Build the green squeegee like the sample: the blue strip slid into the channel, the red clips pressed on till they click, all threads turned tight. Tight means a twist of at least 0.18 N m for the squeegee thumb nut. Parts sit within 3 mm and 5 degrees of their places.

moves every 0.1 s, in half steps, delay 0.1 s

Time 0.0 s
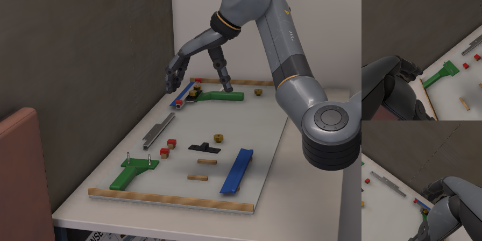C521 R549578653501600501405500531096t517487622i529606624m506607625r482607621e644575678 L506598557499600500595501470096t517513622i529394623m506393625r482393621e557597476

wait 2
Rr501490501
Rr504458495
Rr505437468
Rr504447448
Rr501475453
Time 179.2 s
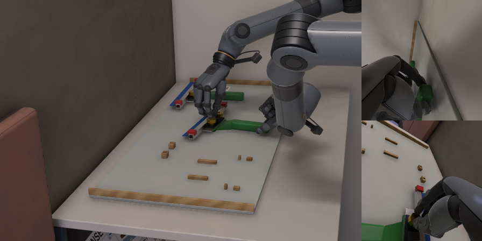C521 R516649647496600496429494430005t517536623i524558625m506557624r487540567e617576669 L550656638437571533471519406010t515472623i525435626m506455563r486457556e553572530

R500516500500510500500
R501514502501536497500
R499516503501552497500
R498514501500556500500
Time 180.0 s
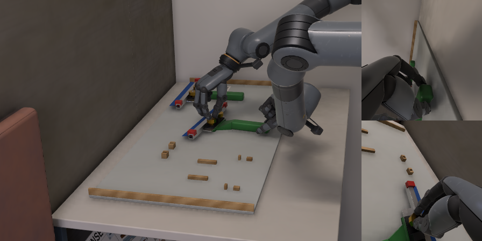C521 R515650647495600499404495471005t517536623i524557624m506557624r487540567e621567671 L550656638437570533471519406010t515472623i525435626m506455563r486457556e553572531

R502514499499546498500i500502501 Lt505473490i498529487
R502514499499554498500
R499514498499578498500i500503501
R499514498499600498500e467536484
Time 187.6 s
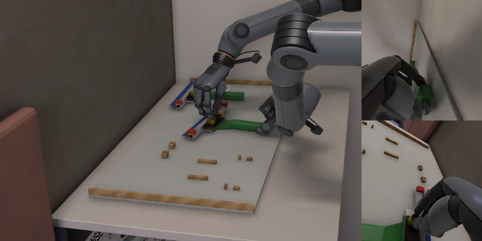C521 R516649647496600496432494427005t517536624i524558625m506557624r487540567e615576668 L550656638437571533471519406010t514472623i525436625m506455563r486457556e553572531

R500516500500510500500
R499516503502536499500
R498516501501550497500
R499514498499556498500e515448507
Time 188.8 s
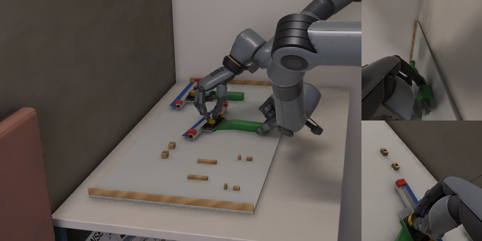C521 R515650647495600501400495501005t516536623i524558625m506557624r487540567e621569672 L550656638437570533471519406010t514472623i525436625m506455563r486457556e553572531

R498514494497604499500t502501500m500502501e462534480
R497514495498610501500e437532465
R497514495500616500500t502501500e423532448
R495514496499618498500m500503502e419532435
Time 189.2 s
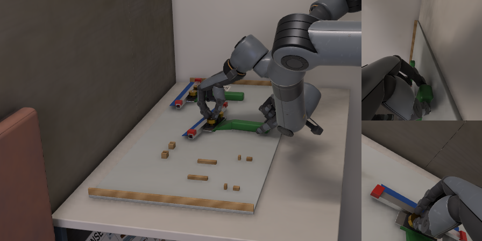C521 R515650647496600504430495572005t516535624i524558625m506557624r487540567e610575665 L550656638437570533471519406010t514472623i525436625m506455563r486457556e553572531

R493514497499616498500t503501500e421534424
R494514499500616500500e423538412
R494510499502594499500t503500500i500502500m500505502e437530419
R494502499502548499500m500506503
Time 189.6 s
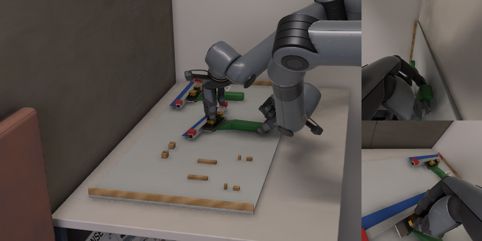C521 R515650647501600505510495599006t517535624i524558625m506557624r487540567e594582648 L550656638437570533471519406010t514472623i525436625m506455563r486457556e553572531

R494498499501490502500t502499500
R498498501501432504500t500499500
R501500502501396504500t498501500i500498500m500499500e567468583
R501500502499386503500m500498499
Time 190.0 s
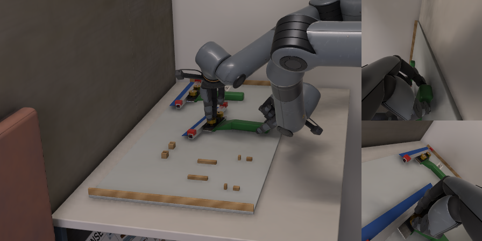C521 R515649647500600505488495599009t519535624i525560625m506561626r487540567e601578657 L550656638437571533471519406010t514472623i525436625m506455563r486457556e553572530

R499500498499382503500m500497499e582470573
R501500497499382503500m500498499
R503500498499384503500e575468548
R504500499498386501500
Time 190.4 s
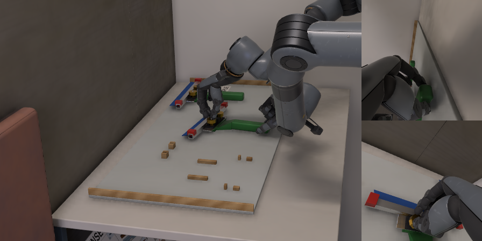C521 R515649647496600503416495553005t517536624i524558625m506558625r487540567e618572670 L550656638437571533471519406010t514472623i525436625m506455563r486457556e553572531

R502500499498398501500e528458512
R500500500497428502500
R498498501497452502500
R498500501498460501500
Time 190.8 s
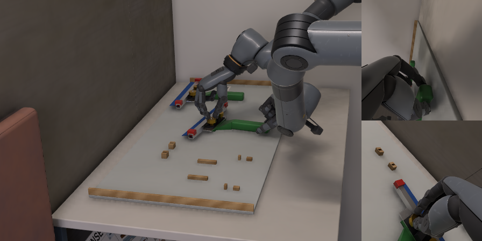C521 R515649647495600500400495491005t517536624i524558625m506558625r487540567e621564671 L550656638437571533471519406010t514472623i525436625m506455563r486457556e553572531

R499500503501460502500
R499500503501462502500
R498500501500458500500e497530502
R499502498500450500500e504568509
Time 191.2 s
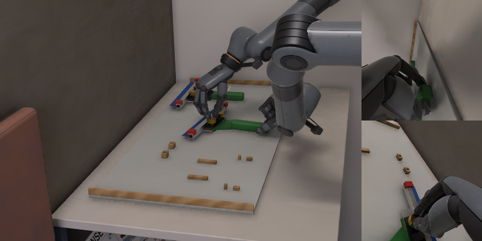C521 R515649647495600498408494462005t517536624i524558625m506558625r487540567e618564670 L550656638437571533471519406010t514472623i525436625m506455563r486457556e553572531

R501502502500444500500
R501500504500442500500 Lt507473490i498529487
R500504500500452500500
R499514498500474500500
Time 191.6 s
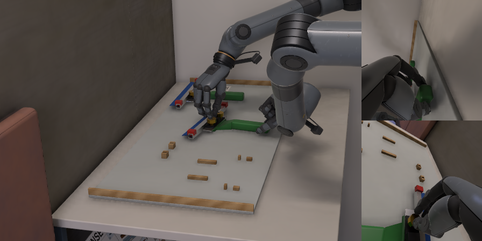C521 R516649647496600496430494429005t517536624i524558625m506558625r487540567e616576668 L550656638437571533471519406010t514472623i525436625m506455563r486457556e553572531

R498516501500500500500
R499514503502530499500
R498514501501548497500
R500512500499554498500
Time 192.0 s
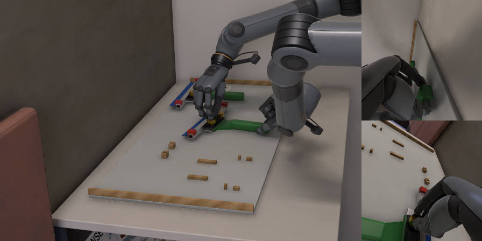C521 R516650647496600497428495431006t517535624i524558625m506558625r487540567e616575669 L550656638437570533471519406010t515472623i525436625m506455563r486457556e553572531

R500512500500554500500
R500512500500550500500e501448497
R500512500499544498500e495458493
R502512499499540498500e503490501
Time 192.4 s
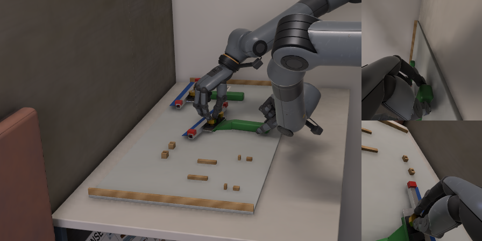C521 R515650647495600499406495468006t516535624i524558625m506558624r487540567e619563670 L550656638437570533471519406010t515472623i525436625m506455563r486457556e553572531

R502512496497540499500e510518508
R501512497498540501500t501502500m500500501
R501514497500550500500
R501514497499576498500
